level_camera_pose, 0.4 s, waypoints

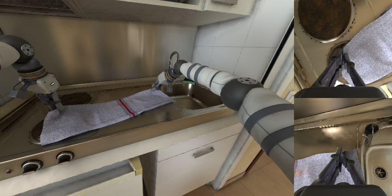R 53 249 641, -47 66 58, 87 25 42, 4. L -375 233 377, -6 97 25, 99 9 -11, 4. Camera 1196, 0 45 89, 100 0 0
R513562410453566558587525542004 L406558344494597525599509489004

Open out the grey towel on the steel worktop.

R508560402476574563589491544000 L415557340473592529595530491000
